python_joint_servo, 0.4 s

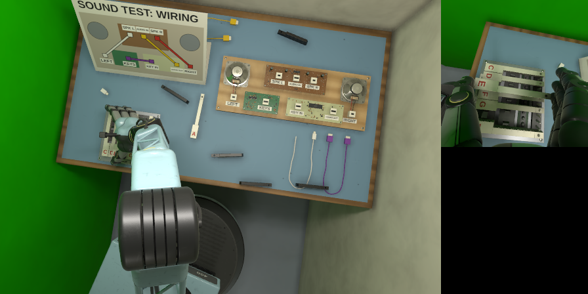R joints -9 36 22 127 -110 -27 118, 463 403 80, -16 61 -78, 94 34 8, 152, tips 0 -96 175, 30 91 177, 0 91 177, -30 93 176. Torso joints 541. Base. Camera 500 14 1205, 6 3 -100, 39 -92 -1
arm.servo_j([-0.159, 0.634, 0.378, 2.219, -1.921, -0.472, 2.067])
arm.gripper.move(0.152)
arm.move_thumb(0.000, -0.096, 0.175)
arm.move_index(0.030, 0.091, 0.177)
arm.move_middle(0.000, 0.091, 0.177)
arm.move_ring(-0.030, 0.093, 0.176)
torso.move(0.541)
base.move(0.000, 0.000, 0.000)

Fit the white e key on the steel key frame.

arm.servo_j([-0.159, 0.649, 0.383, 2.212, -1.914, -0.472, 2.052])
arm.move_thumb(0.000, -0.093, 0.176)
arm.move_ring(-0.030, 0.089, 0.178)
